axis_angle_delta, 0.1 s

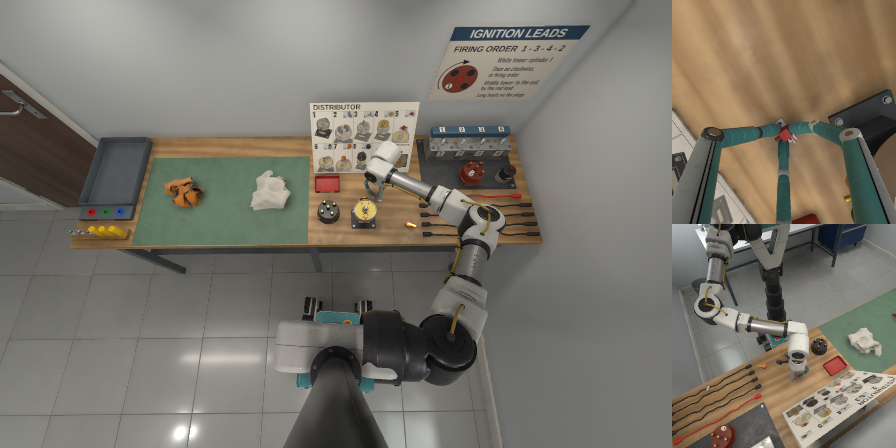R 608 -135 816, 0 -1 -100, -60 80 0, 13, tips 0 -12 198, 12 6 199, -11 6 199. Base. Camera 41 -3 1922, 36 3 -93, 6 -100 0

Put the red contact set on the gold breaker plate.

position: 0.0 0.0 0.2; gripper: 0.0; thumb: 0.0 0.6 -0.2; index: -1.0 -0.5 -0.4; middle: 1.0 -0.5 -0.4
base: 0.0 0.0 0.0
